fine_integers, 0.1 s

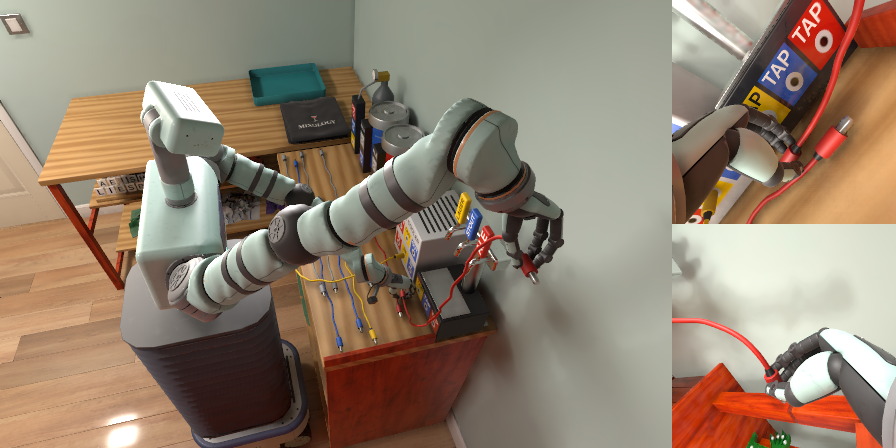R 523 -470 686, 1 -32 -95, 100 1 0, 9, tips 13 28 104, 20 51 106, 4 49 106. L 567 -79 19, 16 5 -98, -98 12 -16, 19, tips 12 -25 104, 20 -56 105, 6 -56 105. Base. Camera 202 -747 1114, 16 67 -72, 97 -23 -1
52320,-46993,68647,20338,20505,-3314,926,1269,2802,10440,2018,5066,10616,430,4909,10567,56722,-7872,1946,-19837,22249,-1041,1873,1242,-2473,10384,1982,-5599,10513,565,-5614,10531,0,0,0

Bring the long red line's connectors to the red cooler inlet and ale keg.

52286,-47165,68561,20346,20505,-3305,0,1650,5245,9444,1778,3722,10067,420,3898,10137,56438,-7904,1743,-20286,22632,-12,2037,1289,-2243,10412,1950,-5594,10510,566,-5645,10493,-3,21,0
